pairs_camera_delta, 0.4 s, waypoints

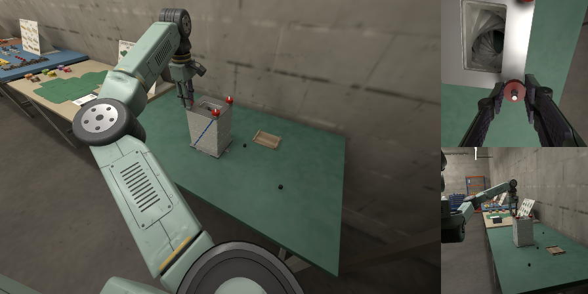R -127 -182 632, 1 70 71, -40 65 -64, 30. Base. Camera 572, 0 -70 -71

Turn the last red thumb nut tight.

position x=-1 y=-1 z=+1 rotation rx=+0.5 ry=+0.0 rz=+0.7 grip=+15 | base forward=+0 left=+0 turn_left=+0.0
